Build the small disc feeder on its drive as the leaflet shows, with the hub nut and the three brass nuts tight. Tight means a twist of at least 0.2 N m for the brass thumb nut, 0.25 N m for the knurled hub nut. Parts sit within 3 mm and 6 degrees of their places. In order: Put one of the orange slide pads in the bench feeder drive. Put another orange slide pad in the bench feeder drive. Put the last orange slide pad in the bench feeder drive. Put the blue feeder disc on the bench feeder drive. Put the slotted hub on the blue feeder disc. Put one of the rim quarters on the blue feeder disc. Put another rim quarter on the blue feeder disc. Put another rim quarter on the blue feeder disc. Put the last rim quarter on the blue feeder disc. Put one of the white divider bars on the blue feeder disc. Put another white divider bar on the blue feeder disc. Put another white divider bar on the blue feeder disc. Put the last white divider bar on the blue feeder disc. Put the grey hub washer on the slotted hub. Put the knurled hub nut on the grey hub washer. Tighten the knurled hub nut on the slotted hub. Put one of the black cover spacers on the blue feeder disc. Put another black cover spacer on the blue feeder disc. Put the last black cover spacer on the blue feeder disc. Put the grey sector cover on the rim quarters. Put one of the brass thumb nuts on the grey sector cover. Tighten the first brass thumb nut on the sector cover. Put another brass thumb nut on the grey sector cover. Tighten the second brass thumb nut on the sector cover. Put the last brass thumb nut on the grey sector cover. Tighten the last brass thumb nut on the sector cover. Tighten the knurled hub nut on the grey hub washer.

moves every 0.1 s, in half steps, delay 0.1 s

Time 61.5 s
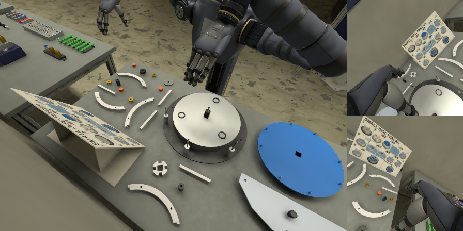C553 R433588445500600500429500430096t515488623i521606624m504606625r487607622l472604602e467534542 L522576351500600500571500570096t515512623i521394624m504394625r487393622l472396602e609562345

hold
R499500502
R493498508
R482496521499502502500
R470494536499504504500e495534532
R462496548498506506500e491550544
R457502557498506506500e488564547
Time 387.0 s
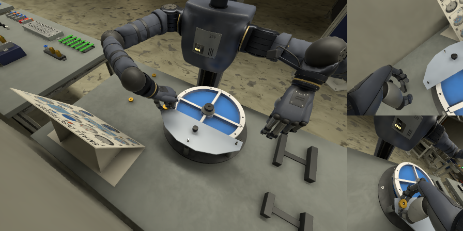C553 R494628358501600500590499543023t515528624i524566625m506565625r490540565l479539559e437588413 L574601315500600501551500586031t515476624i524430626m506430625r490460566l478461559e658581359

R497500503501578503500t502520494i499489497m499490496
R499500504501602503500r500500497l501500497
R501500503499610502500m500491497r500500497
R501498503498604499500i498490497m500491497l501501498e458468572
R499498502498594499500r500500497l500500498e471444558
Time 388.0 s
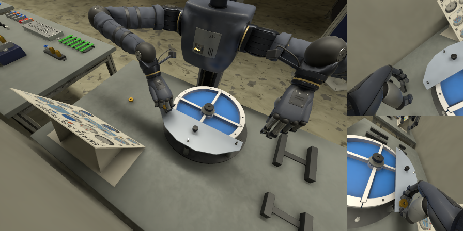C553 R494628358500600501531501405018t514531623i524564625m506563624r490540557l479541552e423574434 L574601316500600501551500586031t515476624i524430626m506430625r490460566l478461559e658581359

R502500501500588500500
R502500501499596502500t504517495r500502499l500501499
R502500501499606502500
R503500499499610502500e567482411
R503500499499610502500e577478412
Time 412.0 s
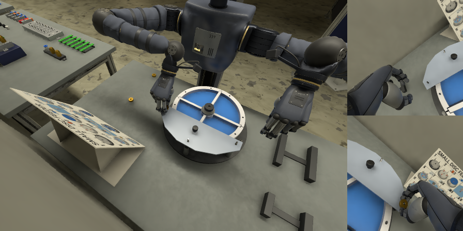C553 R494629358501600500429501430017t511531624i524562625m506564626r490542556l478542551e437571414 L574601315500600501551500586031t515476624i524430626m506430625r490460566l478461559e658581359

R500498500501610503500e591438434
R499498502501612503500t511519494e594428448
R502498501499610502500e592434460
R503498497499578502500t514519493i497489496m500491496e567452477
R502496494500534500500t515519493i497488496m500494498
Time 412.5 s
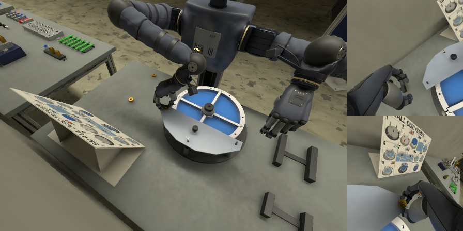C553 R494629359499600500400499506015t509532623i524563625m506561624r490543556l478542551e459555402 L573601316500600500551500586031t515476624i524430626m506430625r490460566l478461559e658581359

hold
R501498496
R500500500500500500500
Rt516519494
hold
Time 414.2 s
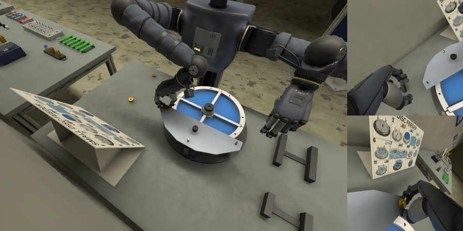C553 R494628359500600500401500510018t513529624i523566626m506558624r490543556l478542551e460555402 L573600316500600500551500586031t515476624i524430626m506430625r490460566l478461559e658581359

R501500492500500500500t502492500i500507500m500512501r500499502l500499501
Ri500505500m501514501r500498506l501498505
R501500496500500500500t501496501m501512501r500499504l500499504
R500500500m500504501l501498504
Rm500499500r500498504l501498503
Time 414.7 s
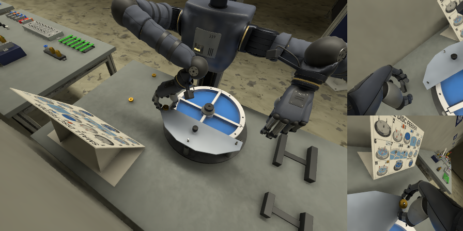C553 R494628358500600500401500511037t515521625i523573626m506575625r490542561l478540555e461555401 L574601316500600501551500586031t515476624i524430626m506430625r490460566l478461559e658581359

R500500500498498499500m500498500l501499503
R500500500500468500500
R499500502500426500500r500500502l500500501
R499500504500400500500l500500501e446480545
R499500504501394498500r500501501l500500501
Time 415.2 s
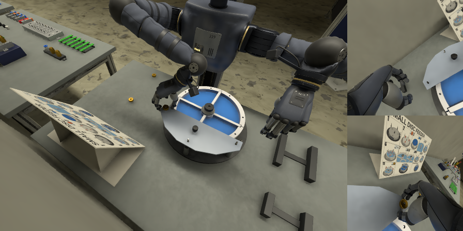C553 R494629358500600500403500475036t515521625i523573626m506573625r490539565l479538558e454552407 L574601315500600501551500586031t515476624i524430626m506430625r490460566l478461559e658581359

R499500502501392498500e429494564
R499500502498392499500
R497500501498394499500e422514577
R497500501501394498500
R497500501501402498500e442520571
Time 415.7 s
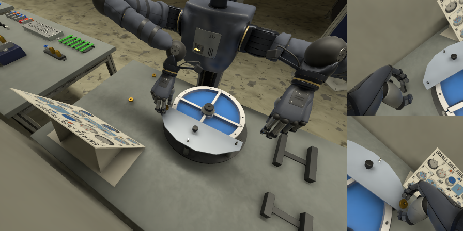C553 R494629358500600500469500405036t515521625i523573626m506573625r490540566l479539559e435554425 L574601316500600501551500586031t515476624i524430626m506430625r490460566l478461559e658581359

R497500501499412497500e463506559
R498500499501420498500
R499500497501428498500
R499498497499434497500
R499498497499434497500e477556507
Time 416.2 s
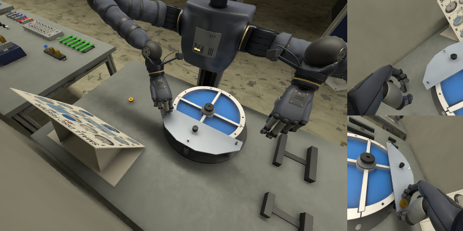C553 R494629358499600501544501410036t515521625i523573626m506573625r490540566l479539559e427558435 L574601316500600501551500586031t515476624i524430626m506430625r490460566l478461559e658581359

R498500499500430500500e474592495
R496502499500424500500e483612481
R498502499501426498500e497604473
R500500500501452498500
R500500500
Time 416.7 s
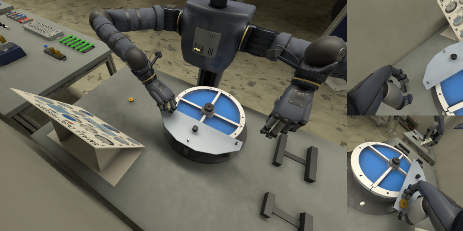C553 R493629358501600501589500455036t515521625i523573626m506573625r490540566l479539559e424581430 L573601316500600501551500586031t515476624i524430626m506430625r490460566l478461559e658581359

Re501510498
Rt500506499i501495499m500496500e501514498
Rt500513499i501487499m500488500
Rt500513500i500488500m500488500
Rt500502500i500498500m500498500
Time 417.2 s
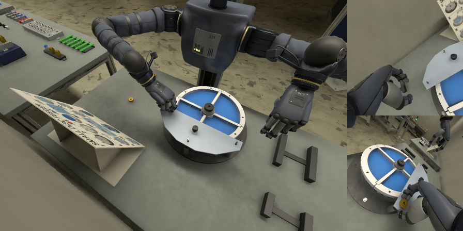C553 R493628358500600501590500457020t515530625i525564626m507565626r490540566l479539559e425583430 L573601316500600501551500586031t515476624i524430626m506430625r490460566l478461559e658581359

Rt501506498i499499499m500499498r500500499
Rt502518493i498494497m499494496r500500497l501501498
Rt503528488i498488495m499488494
Rt502525489r500500497l501500497
Rt502526489i498484495m500485494r500500497l500500498
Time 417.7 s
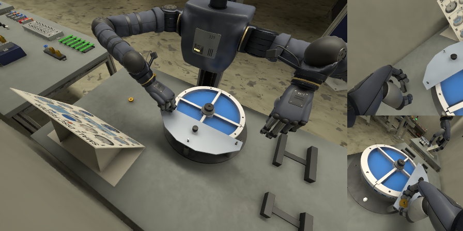C553 R493629358500600501590500457017t516533623i524565625m506565624r490540563l479539557e424583430 L573601316500600501551500586031t515476624i524430626m506430625r490460566l478461559e658581359

Rr500500497l500500498
Rm500486495r500500497l500500498
Rt502527489i497486495r500500497l500501498
hold
R500498500500504500500r499501498l500501498
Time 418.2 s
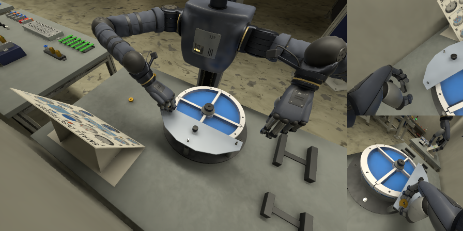C553 R493629358500600501590500457017t516532624i524564625m506564625r491540558l479540553e424583430 L573601316500600501551500586031t515476624i524430626m506430625r490460566l478461559e658581359

R502498501500518500500
R501498503499532502500
R501498503499540502500r500501499l500501499
R502500501500542500500
R502498501498542499500
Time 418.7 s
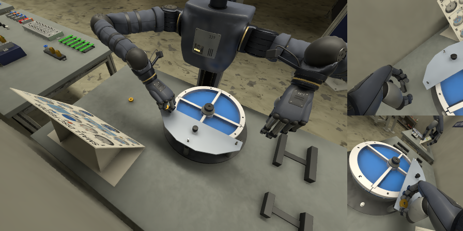C553 R494629359500600501575500434016t511532623i524562624m507565625r490542556l478541551e423579434 L574601316500600501551500586031t515476624i524430626m506430625r490460566l478461559e658581359

R502498501498542499500t508528489i498488496r500502499
R500500500500542500500
R501498498500542500500t512527489i498490497m498484493
R501498498500544500500t514527489
R501498498500544500500
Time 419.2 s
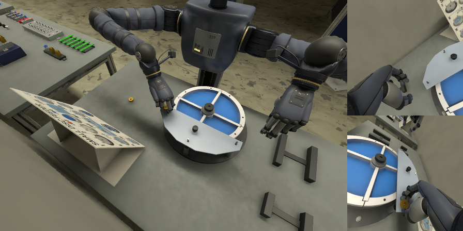C553 R494629359500600500548500412015t507533623i525560624m506566625r490543556l478542551e423575435 L574601316500600501551500586031t515476624i524430626m506430625r490460566l478461559e658581359

R499498497502544501500t517528489
R501498498502544501500i496490496
R501498498499544502500
R504500501500542500500t518528488i496487495m500487494
R506498502500542500500
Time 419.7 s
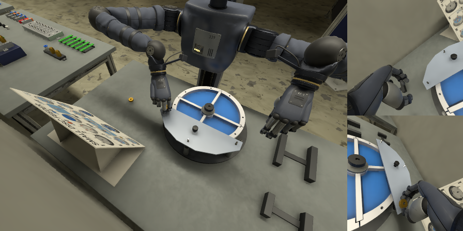C553 R493629358500600499506499400013t508534623i524564625m505560623r490543556l478542551e426573430 L573601316500600501551500586031t515476624i524430626m506430625r490460566l478461559e658581359

R510498501500542500500t518527488i497484494m500493497e520484467
R513498500502542501500
R515498501502540501500t519527488i498483494m500496499
R515498501500524500500
R515498499500508500500
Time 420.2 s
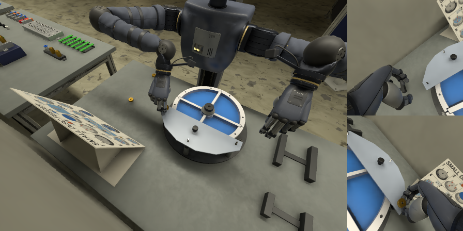C553 R492629358500600499473499404011t509535622i524564625m505557622r490543556l478542551e430571424 L573601316500600500551500586031t515476624i524430626m506430625r490460566l478461559e658581359

Rt520526488i497482493m500498499 L504500499
hold
Rt512519493i497487495m500499499
R513498498t505507499i499495499m500499500
R511498500501500498500t500499500i501501500m500501500
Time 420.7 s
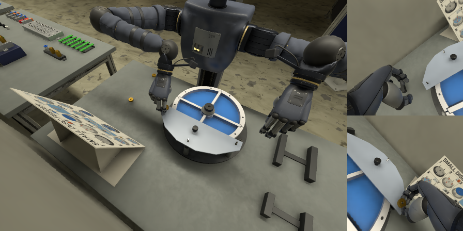C553 R493629358499600499471499404012t508534623i523565625m505558623r490543556l478542551e430570423 L573601316500600500551500586031t515476624i524430626m506430625r490460566l478461559e658581359

Rt501498500i501502500m500502500
Rt502497500i500503500m500503500
R506500500503500499500t502497500i500504500m500504500
Rt505490501i500507500m501511501r500498504l501498502
Rt507489501i500504500m501513502l501497503
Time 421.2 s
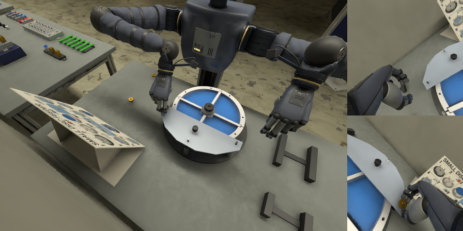C553 R494628358501600500471500404029t510525623i524572625m505568624r490542558l479540552e430570423 L574601316500600501551500586031t515476624i524430626m506430625r490460566l478461559e658581359

Rt507492501m501509502r500498507l500498505
Rt503498501m501503501r500500504
Rm501499500r500500504l501500503
Rl501500502
Rm500499500r500500502
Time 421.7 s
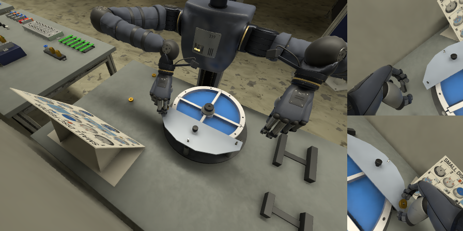C553 R494628358501600500471500404036t515521625i524572625m507572625r490541564l479539558e431571423 L574601316500600501551500586031t515476624i524430626m506430625r490460566l478461559e658581359

R499500502500478500500r500500502l500500502
R499500502500438500500
R499500502500412500500r500499501e465510558
R497500501500412500500e475500548
R498500499498416499500
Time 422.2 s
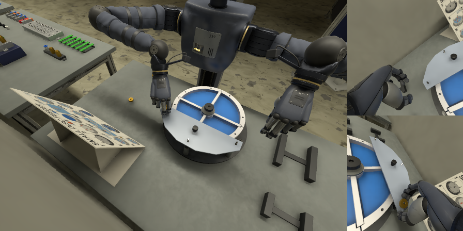C553 R493629359499600501524501403036t515521625i524572625m506572625r490540566l479539560e425572432 L573601316500600500551500586031t515476624i524430626m506430625r490460566l478461559e658581359

R501498498499418497500
R499498497501420498500
R498498499499436497500
R500500500499466497500
hold
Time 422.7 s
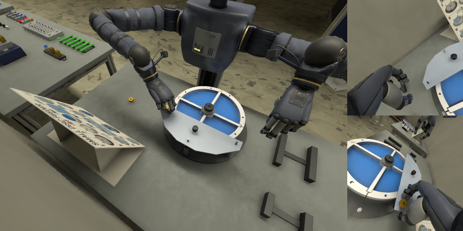C553 R493628358501600500575500433036t515521625i524572625m506572625r490540566l479539560e423578434 L573601316500600501551500586031t515476624i524430626m506430625r490460566l478461559e658581359

hold
R500500500499502502500t500508500i500493500m500493500
Rt500513500i500488500m500488500
R500500500500500500500t500513500i500488500m500488500
Rt500506498i499498499m500498499
